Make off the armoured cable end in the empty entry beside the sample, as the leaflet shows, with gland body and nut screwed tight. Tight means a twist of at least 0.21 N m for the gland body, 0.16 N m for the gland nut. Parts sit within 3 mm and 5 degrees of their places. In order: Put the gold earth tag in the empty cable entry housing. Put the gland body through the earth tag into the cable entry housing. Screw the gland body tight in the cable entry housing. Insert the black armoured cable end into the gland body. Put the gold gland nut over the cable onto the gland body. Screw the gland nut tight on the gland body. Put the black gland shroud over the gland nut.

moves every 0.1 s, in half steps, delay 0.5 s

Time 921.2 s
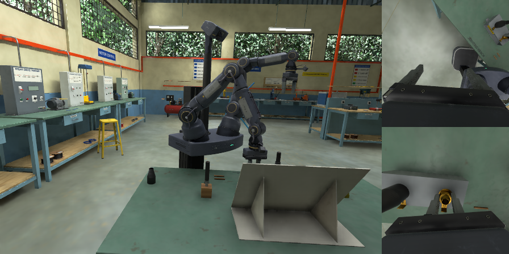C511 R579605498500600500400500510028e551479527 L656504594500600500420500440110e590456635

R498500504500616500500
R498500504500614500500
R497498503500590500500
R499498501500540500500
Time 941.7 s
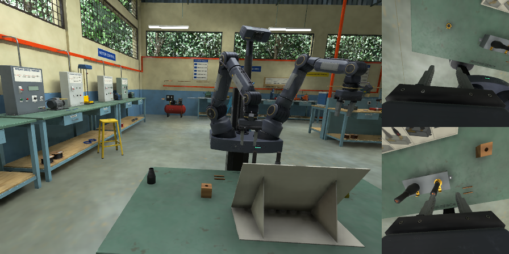C511 R564566499500600500402500520050e542457559 L691535509497599514401499488055e671458571

R386542508500520500500 L499608469511482503500
R386548508501520501500 L499612469514480504500
R386548508500520503500 L498610467512480505500
R386548508499520501500 L498612467512480505500
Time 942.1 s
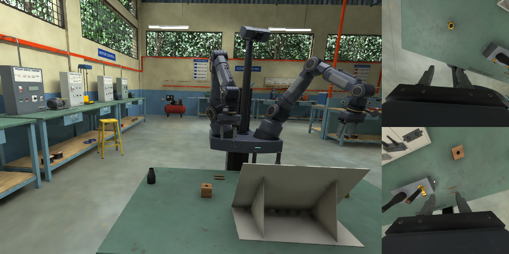C511 R537564501500600500406501534050e531456562 L691560502492596525404500473055e675468550

R388546510499518501500 L497604470511482506500
R388548510500518500500 L497590473508484506500
R386548508500520500500 L497576476507488505500
R388548507499520501500 L498552483505492503500
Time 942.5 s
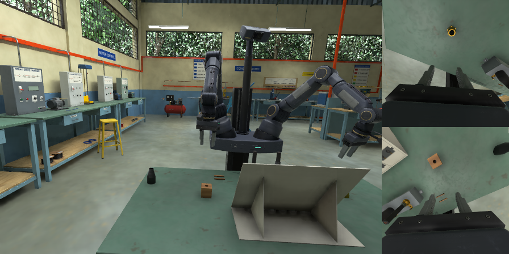C511 R512573502501600501412500548050e524460555 L691585494485593534409500459055e679485531

R386548508499518501500 L499534490503494503500
R386546508500518500500 L500516497
R392544508500518500500
R403542509499518501500
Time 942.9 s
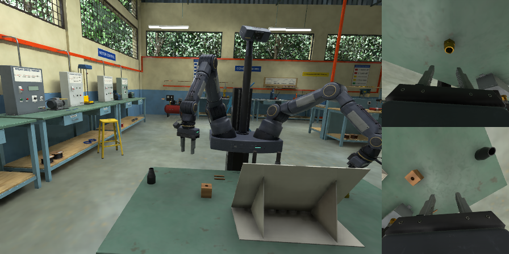C511 R488584504501600500420500560050e514468546 L691606487476589539415500448055e682505519

R425534506499514501500
R445522504499510501500
R464512502499506501500
R483504502
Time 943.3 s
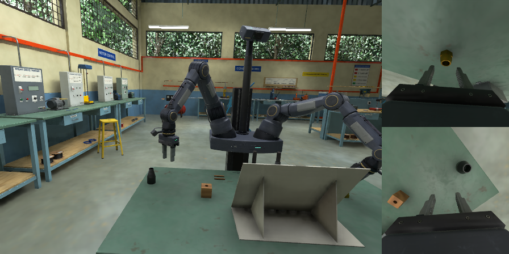C511 R463595505501600500430500571050e500480539 L691613485473587541417500445055e683511517

hold
hold
hold
R501500501
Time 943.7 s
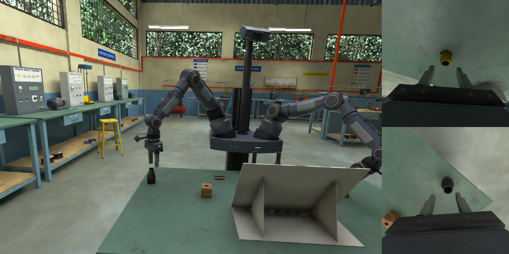C511 R448602506501600500437500578050e493488537 L690613485473587540417500445055e683511517

hold
L500498503
R501500501
hold
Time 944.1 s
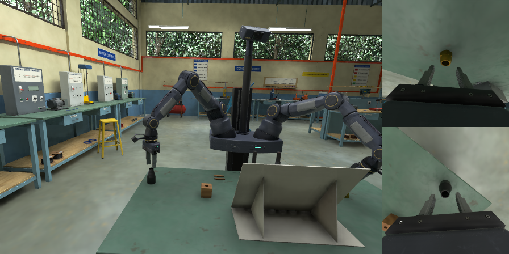C511 R446602506500600500437500578050e493488537 L690613485473587540417500445055e683511517

R501498501
R501498501
hold
L501504501
L501516501500498500500
L501528501
L500536503
L499538501
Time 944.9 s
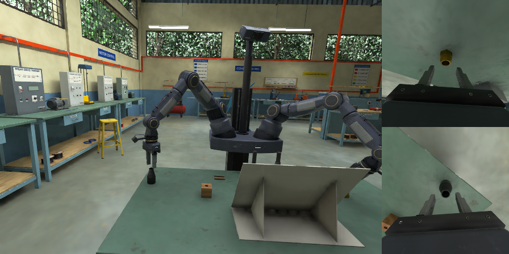C511 R446602506500600500437500578050e493488537 L690613485473587540417500445055e683511517

L499534501
L501522501
L501510501
hold
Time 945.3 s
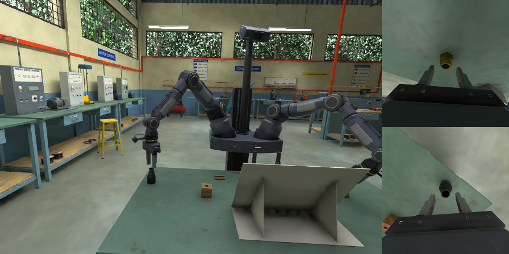C511 R447602506500600500437500578050e493488537 L691617485473587540417500444055e684515516

hold
hold
L500498503500500500460
L501498501500500500460
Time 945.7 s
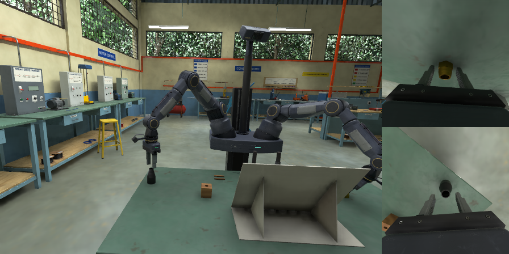C511 R447602506500600500437500578050e493488537 L691624485473587540417500444055e684519515

L501498501500500500460
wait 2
L499498501500500500460
L499498501500500500466
hold
L500492503
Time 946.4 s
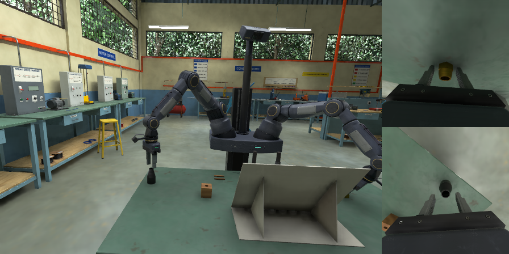C511 R446602506500600500437500578050e493488537 L691624485473587540417500444053e684519515

L501480501
L501466501
L501450501
L500448503
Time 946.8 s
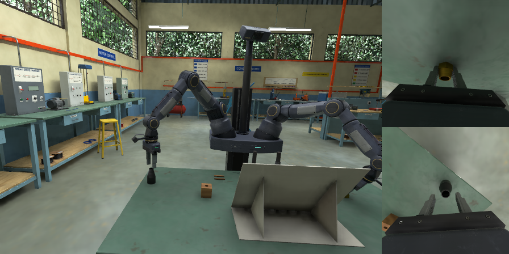C511 R446602506500600500437500578050e493488537 L691624485473587540417500444034e684519514

L499458501
L499474501
hold
L501496501
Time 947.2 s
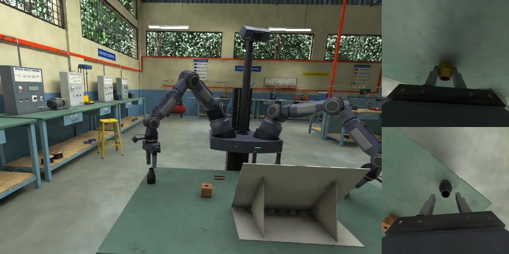C511 R447602506500600500437500578050e493488537 L691619485473587540417500444034e683514516

hold
hold
L487490504
L473480506
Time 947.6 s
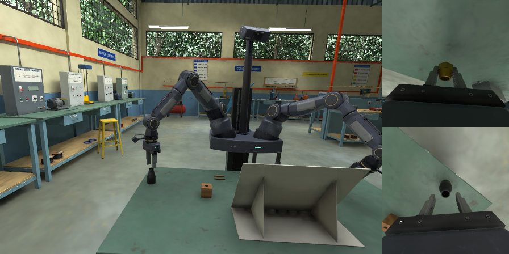C511 R446602506500600500437500578050e493488537 L690611485473587540417500444034e683510517

L453468507
L436456509500502500500
L417444513
L406436515500502500500
